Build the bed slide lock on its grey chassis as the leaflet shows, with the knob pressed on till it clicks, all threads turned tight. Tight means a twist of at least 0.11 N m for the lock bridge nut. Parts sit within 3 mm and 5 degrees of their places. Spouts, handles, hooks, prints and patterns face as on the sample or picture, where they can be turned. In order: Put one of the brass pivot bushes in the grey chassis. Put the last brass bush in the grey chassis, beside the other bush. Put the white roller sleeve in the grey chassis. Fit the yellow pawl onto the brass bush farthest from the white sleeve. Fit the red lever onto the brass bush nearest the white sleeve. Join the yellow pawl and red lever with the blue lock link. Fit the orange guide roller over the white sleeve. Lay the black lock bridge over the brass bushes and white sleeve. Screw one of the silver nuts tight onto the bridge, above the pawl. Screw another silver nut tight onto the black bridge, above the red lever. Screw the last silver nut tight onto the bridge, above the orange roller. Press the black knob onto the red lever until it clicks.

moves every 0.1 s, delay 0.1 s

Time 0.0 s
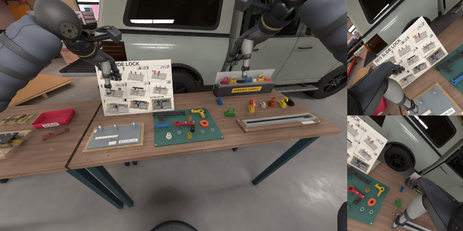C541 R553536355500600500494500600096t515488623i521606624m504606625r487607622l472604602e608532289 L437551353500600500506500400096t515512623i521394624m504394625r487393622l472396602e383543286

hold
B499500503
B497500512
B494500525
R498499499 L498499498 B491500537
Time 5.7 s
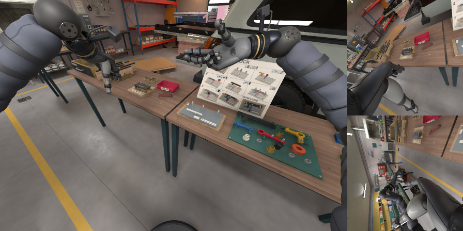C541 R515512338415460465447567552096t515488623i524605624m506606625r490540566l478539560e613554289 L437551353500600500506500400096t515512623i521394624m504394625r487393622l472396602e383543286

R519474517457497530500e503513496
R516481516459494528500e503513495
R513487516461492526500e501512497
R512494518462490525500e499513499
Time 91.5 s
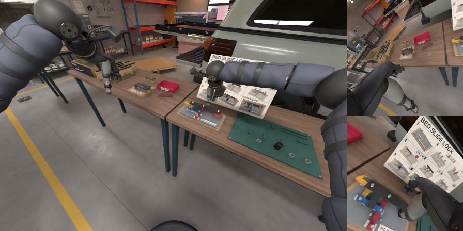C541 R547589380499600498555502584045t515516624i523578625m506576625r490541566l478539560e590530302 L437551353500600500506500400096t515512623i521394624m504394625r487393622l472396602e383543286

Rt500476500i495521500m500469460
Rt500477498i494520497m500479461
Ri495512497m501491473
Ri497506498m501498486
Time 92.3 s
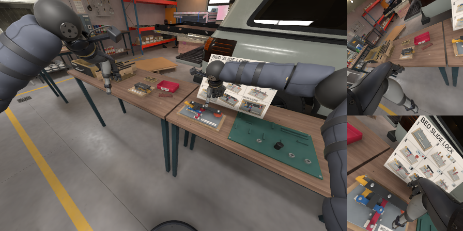C541 R547589380499600498555502584072t515488623i515606624m506544575r490541566l478539560e591530302 L437551353500600500506500400096t515512623i521394624m504394625r487393622l472396602e383543286

R519503481500496500500t500515499i500489501
R527504473500492500500t500510494i500488495e536499474
R533506467500489500500t500510487i499489491
R536506464500487500500t501510484i501487482
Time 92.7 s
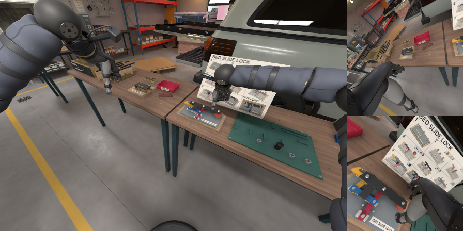C541 R556591371500600498547502588044t515507621i515589623m506544574r490541566l478539560e605531292 L437551353500600500506500400096t515512623i521394624m504394625r487393622l472396602e383543286

R536507464500485500500t501510487i501489486
R536507464500483501500t501513493i501490491
R536507463500483500500i501490498
R537506463500483500500t500502499i500497499
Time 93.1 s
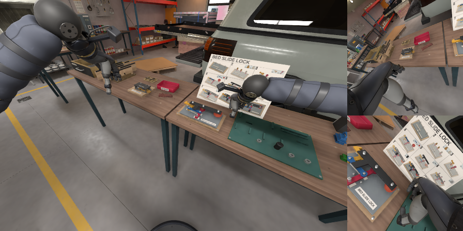C541 R569593357500600499529501596026t516518607i516576608m506544574r490541566l478539560e620537276 L437551353500600500506500400096t515512623i521394624m504394625r487393622l472396602e383543286

R537506464500484500500t500502499i501495499m500500497r500500498l501501498
R536507464500484500500t500499500i500498500m500500499r500499500l501500500
R535509464500485500500t500501500m500500501
R534513465500487500500i500500501m500500502r500500501l500500501
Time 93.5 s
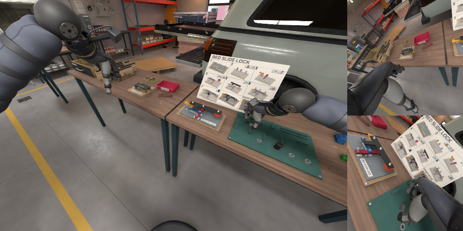C541 R585596341500600500505500600018t517524606i517569607m506544573r490540565l479539559e632550252 L437551353500600500506500400096t515512623i521394624m504394625r487393622l472396602e383543286

R527518473500490500500t501504499i501495499m500500499r500500499l500500499
R516523484500493500500t501502500i500499500m501500500r500501500l500501500e499518476
R507523494499496500500t500503500i500496499m500500499
R502518499t500500501i500502501m500500501r500500501l500500501
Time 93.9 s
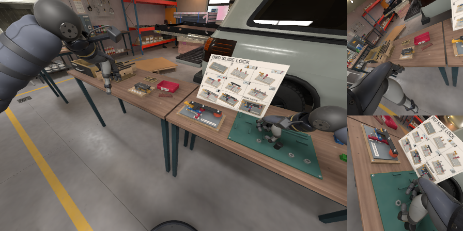C541 R596604330500600500489500599014t517526606i518566607m506544573r490540565l479539559e634561234 L437551353500600500506500400096t515512623i521394624m504394625r487393622l472396602e382543287

R500511500
hold
R500501499
hold
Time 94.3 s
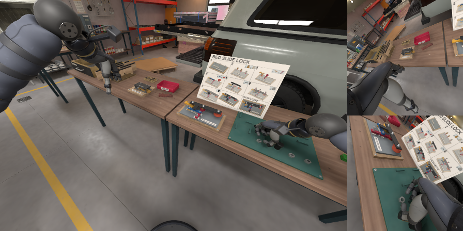C541 R597609329500600500488500599015t517526607i518568608m506544574r490540566l479539560e634561233 L437551353500600500506500400096t515512623i521394624m504394625r487393622l472396602e383543286

hold
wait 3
R499499501
hold
hold
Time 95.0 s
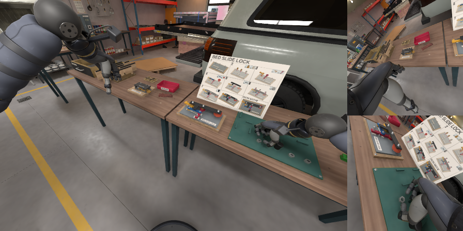C541 R597609330500600499488500599015t517526607i518568608m506544574r490540566l479539560e634561233 L437551353500600500506500400096t515512623i521394624m504394625r487393622l472396602e383543286

hold
R500505500
R500510500
R500512500
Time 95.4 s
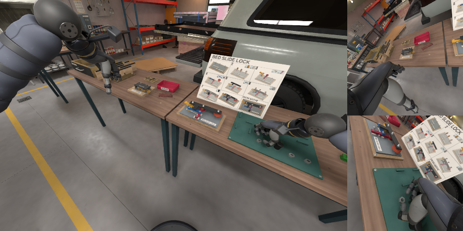C541 R597610330500600499488501599015t517526607i518568608m506544574r490540566l479539560e634561233 L437551353500600500506500400096t515512623i521394624m504394625r487393622l472396602e383543286

R501510500
R500507500
R500504500
hold
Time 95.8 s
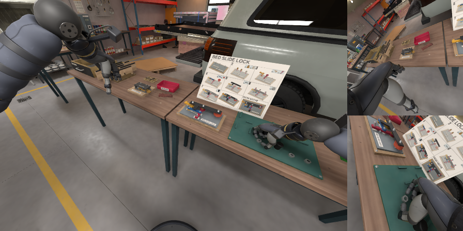C541 R597614330500600499488501599015t517526607i518568608m506544574r490540566l479539560e634561233 L437551353500600500506500400096t515512623i521394624m504394625r487393622l472396602e383543286

Ri499500500
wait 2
Rt500505500i500496501
hold
Ri500495501
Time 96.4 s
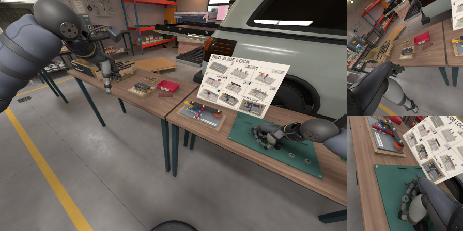C541 R597614330500600500488500599012t517528607i517566608m506544574r490540566l479539560e634561233 L437551353500600500506500400096t515512623i521394624m504394625r487393622l472396602e383543286

Ri500495500
Rt500501500i500495500
Rt500502500i500495500
Rt500501500i500499500
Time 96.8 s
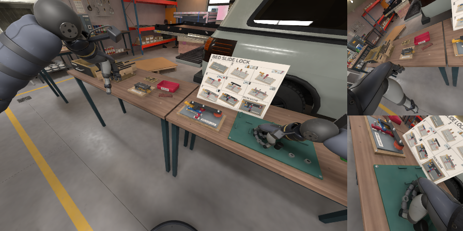C541 R597614330500600500488500599006t517531607i518561608m506544574r490540566l479539560e634561233 L437551353500600500506500400096t515512623i521394624m504394625r487393622l472396602e383543286

Rt500501499i500499499m500500499r500500499l500500499
Rt501502498i501497498m500500497r500500497l500500497
Rl501500497
R500499500t501504499i501495499m500500497r500500497
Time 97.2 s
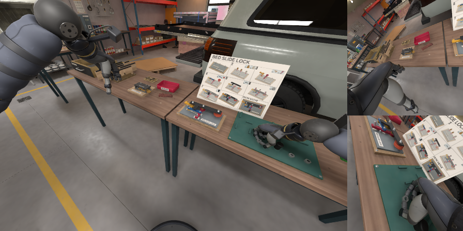C541 R597614330500600500488500599005t518532606i518560607m506544572r490540564l478539558e634561233 L437551353500600500506500400096t515512623i521394624m504394625r487393622l472396602e383543286

R500496500t500503499m500500497r500500497l501501497
R500493500m500500497
R500490500m500500497r500500497
R499486500m500500497r500500497l500500498
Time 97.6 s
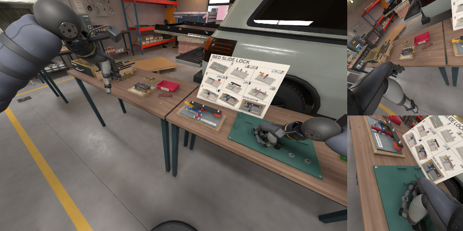C541 R597612330500600499488501599005t518532606i518560608m506544568r490540561l479540555e634561233 L437551353500600500506500400096t515512623i521394624m504394625r487393622l472396602e383543286

R499481501
R493477506500497500500m500500497r500501498l500500498
R483475516500493500500
R472480527500491500500
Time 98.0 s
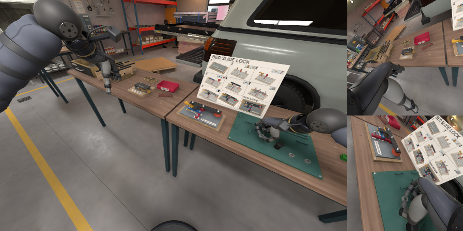C541 R595604332500600500485500599005t518532606i518560608m506544565r490541558l479540553e634560235 L437551353500600500506500400096t515512623i521394624m504394625r487393622l472396602e383543287

R464489534500489500500m500501499r499501499l500501499
R461496536500487500500
R461498536500486500500e486474549
R461497536501485500500i501495497r500501499e482476548
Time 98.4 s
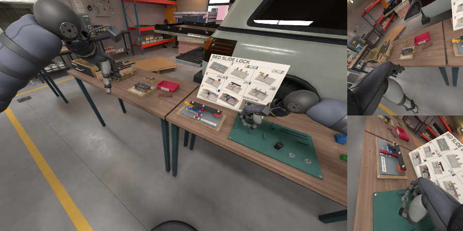C541 R578599348500600499465501594005t518532606i518560608m506545564r490542557l478541552e630547258 L437551353500600500506500400096t515512623i521394624m504394625r487393622l472396602e383543286

R461497536501484500500e478480547
R460498536500484501500
R460498537501484501500
R461498537501484500500
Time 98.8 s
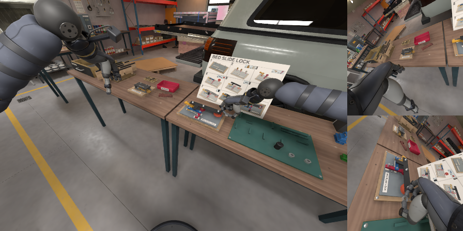C541 R562598362500600499446501584005t518532606i519560608m506545564r490542557l478541552e622541274 L437551353500600500506500400096t515512623i521394624m504394625r487393622l472396602e383543286

R462497536501484500500
R461497536501485500500
R461498536500486500500e458506540
R461498536500487500500e454506537
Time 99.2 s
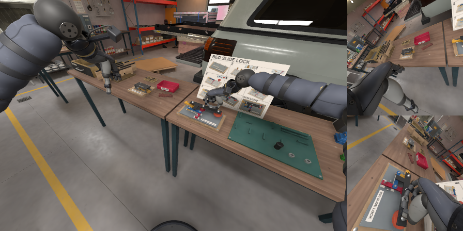C541 R543597380500600499426501568005t518532606i519560608m506545564r490542557l478541552e602542297 L437551353500600500506500400096t515512623i521394624m504394625r487393622l472396602e383543286

R461497537501488500500e450508533
R465499533501491500500e450511529
R472501526501494500500e456510522
R482505518501497500500e469509513
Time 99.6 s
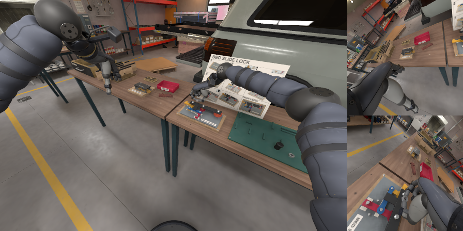C541 R528597393500600499417501556005t518532606i519560608m506545564r490542557l478541552e582546310 L437551353500600500506500400096t515512623i521394624m504394625r487393622l472396602e383543286

R491508509e484507507
R498508503e495506503
R501504501e499501501
hold
